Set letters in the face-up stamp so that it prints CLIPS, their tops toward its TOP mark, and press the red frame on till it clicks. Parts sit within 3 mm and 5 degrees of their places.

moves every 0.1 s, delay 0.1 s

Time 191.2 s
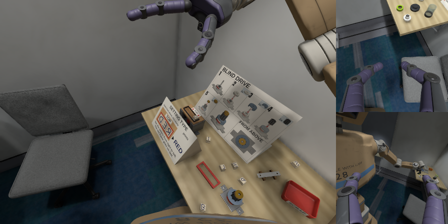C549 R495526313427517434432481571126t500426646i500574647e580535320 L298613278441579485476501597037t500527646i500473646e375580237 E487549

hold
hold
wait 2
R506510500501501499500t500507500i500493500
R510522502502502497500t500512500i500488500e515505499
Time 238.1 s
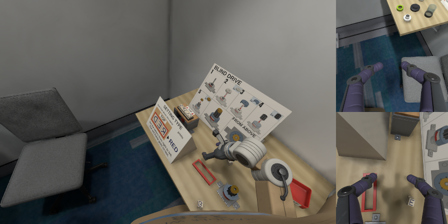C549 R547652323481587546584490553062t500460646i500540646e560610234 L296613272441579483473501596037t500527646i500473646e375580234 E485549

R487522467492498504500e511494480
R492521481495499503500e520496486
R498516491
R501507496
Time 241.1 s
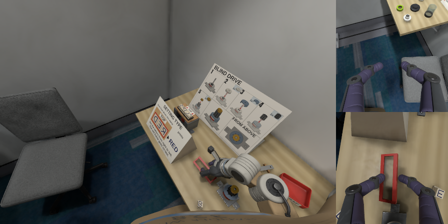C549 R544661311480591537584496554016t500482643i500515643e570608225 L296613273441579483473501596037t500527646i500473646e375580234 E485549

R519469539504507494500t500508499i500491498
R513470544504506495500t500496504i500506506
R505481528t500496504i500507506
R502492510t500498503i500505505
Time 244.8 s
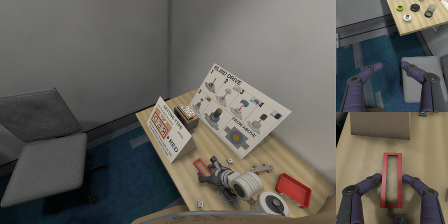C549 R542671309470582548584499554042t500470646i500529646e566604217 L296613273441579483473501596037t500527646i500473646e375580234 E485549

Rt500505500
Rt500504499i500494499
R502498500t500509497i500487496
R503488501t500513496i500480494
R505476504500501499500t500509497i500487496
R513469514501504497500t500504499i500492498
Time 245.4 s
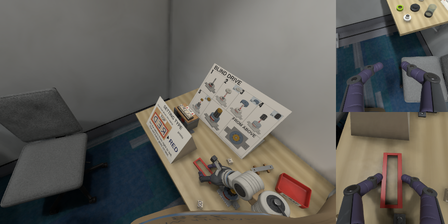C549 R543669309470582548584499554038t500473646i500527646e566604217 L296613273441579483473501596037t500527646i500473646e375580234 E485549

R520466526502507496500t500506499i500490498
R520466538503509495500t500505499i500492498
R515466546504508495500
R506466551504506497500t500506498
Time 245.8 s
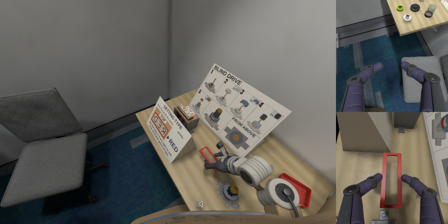C549 R549655320479582553588493546038t500472646i500527646e567607224 L296613273441579483473501596037t500527646i500473646e375580234 E485549

R496467553504504499500i500493498
R488470552
R482471552501500501500t500505499i500492498
R477475550500498502500t500506499i500490498
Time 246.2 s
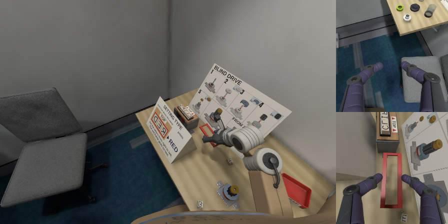C549 R548642343484580557591489541038t500472645i500527646e563612245 L296613273441579483473501596037t500527646i500473646e375580234 E485549

R472479550500497503500t500507498i500487497
R470486549498497504500t500509498i500486496
R468494548497496504500t500511497i500484495
R470505541496495503500t500512497i500483495
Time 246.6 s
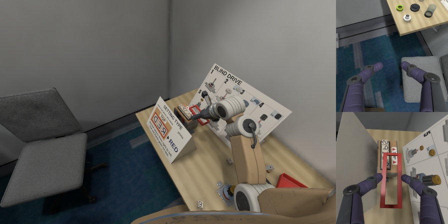C549 R536634365479581555590493544038t500472646i500527646e557609270 L296613272441579483473501596037t500527646i500473646e375580233 E485549

R476515531496496503500t500513496i500482494e499483538
R484519519497498502500i500482495
R494519507499499501500
R499512501
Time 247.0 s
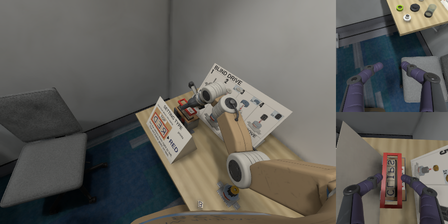C550 R524639379473583549587499549037t500473646i500526646e556602286 L296613272441579483473501596037t500527646i500473646e375580233 E485549

R501504499500500501500
Rt500508498i500488497
Rt500504499i500493498
hold
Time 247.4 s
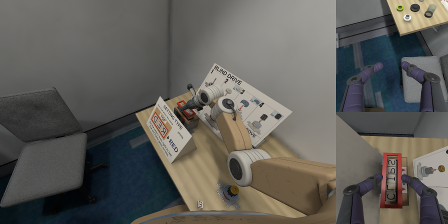C549 R524642380473583548587500549037t500473645i500527646e557601286 L296613272441579483473501596037t500527646i500473646e375580233 E485549

R501502498501500501500
R500505497502499501500t500506499i500491498
R501507497t500507498i500489497
R501507498t500509498i500487497
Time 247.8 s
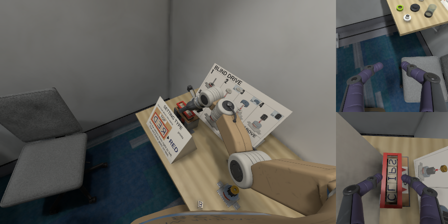C549 R523644379472582549587500550038t500472646i500527646e557602285 L296613272441579483473501596037t500527646i500473646e375580233 E485549

R501506499t500510497i500485496
R501505500t500511497i500483495
R502503499t500513497i500482495
hold
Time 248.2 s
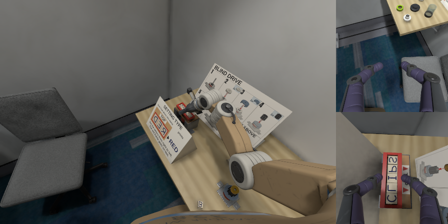C550 R524647379472582549587500550037t500472645i500527646e558602285 L296613272441579483473501596037t500527646i500473646e375580233 E485549

Rt500511497i500484495
Rt500507499i500490498
Rt500505499i500492498
R501498500499501500500
R501498501499501499500
R501500500
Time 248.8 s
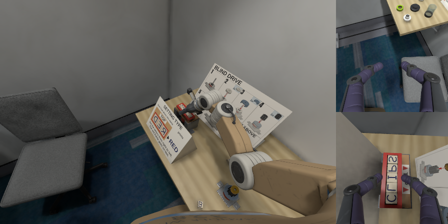C549 R524647379472582549587500550038t500472646i500527646e558602285 L296613272441579483473501596037t500527646i500473646e375580233 E485549

R501502499
R501503499
R501502499
hold
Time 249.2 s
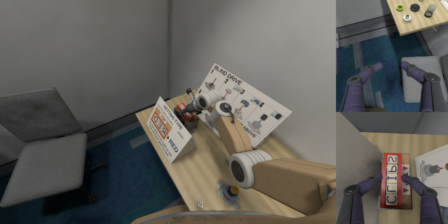C549 R524648379473583549587500549038t500472646i500527646e558602286 L296613272441579483473501596037t500527646i500473646e375580233 E485549

R501500499
hold
hold
Rt500505499i500494499
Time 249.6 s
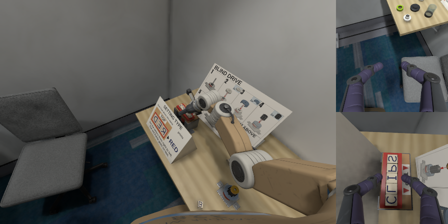C549 R524649379473583549587499549040t500471646i500528647e558602286 L296613272441579483473501596037t500527646i500473646e375580233 E485549

Rt500502500i500498500
Rt500499500i500501500
Rt500497500i500503500
Rt500497500
hold
Ri500501500
Rt500499500i500501500
hold
R501497499
R501496499
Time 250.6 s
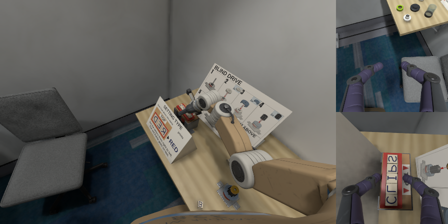C549 R524649379473583549587499549046t500468646i500531646e558602286 L296613272441579483473501596037t500527646i500473646e375580233 E485549

R501496499
hold
hold
hold
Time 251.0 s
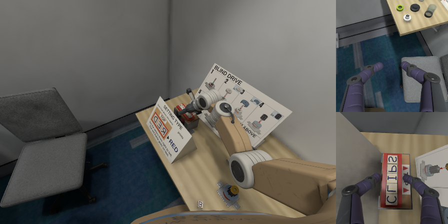C549 R523648379473583549587499549046t500468646i500531646e558602286 L296613272441579483473501596037t500527646i500473646e375580233 E485549

Rt500505500i500495500
hold
Rt500505500
Ri500500501
Rt500510497i500487496
Rt500516495i500477492
Rt500518493i500472489
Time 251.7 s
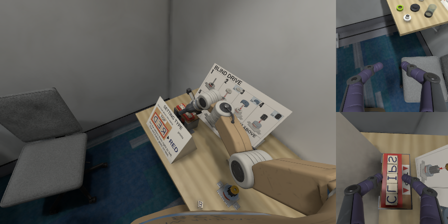C549 R523648379473583549587499549038t500473646i500528647e558602286 L296613272441579483473501596037t500527646i500473646e375580233 E485549

R501500499499500500500t500515495i500477492
R501503499t500510497i500483495
R501505498t500511497i500482494
R501507498t500512496i500481493
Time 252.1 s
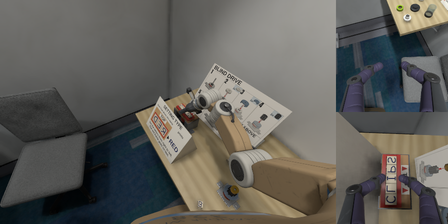C549 R524648380473583549587500549025t500479644i500521645e558602286 L296613272441579483473501596037t500527646i500473646e375580233 E485549

R501511499t500513496i500479493
R501512499t500513495i500478492
R501512498t500514495i500477492
Rt500515495i500476491
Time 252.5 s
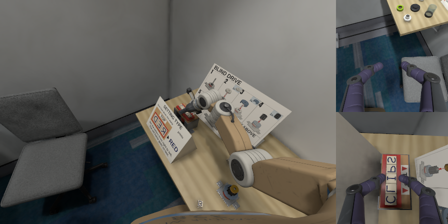C549 R524648381473582549587499549025t500479644i500521645e558602288 L296613273441579483473501596037t500527646i500473646e375580235 E485549

Rt500516494i500475490
Rt500517493i500473489
hold
Rt500519493i500471488
R500509498t500519492i500470487
R501504498
R501501498t500521491i500468485
